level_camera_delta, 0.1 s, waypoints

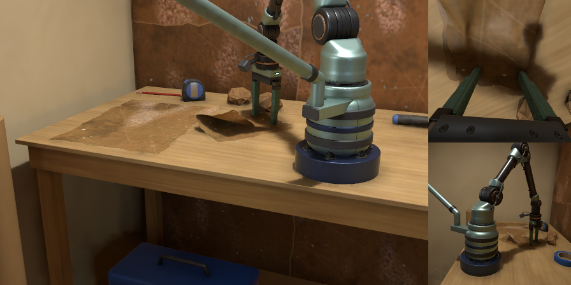R 134 423 1460, -2 100 6, -54 -6 84, 72. Camera 1259, 0 32 95, 100 1 0

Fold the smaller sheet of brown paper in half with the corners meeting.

R502502498499499499490
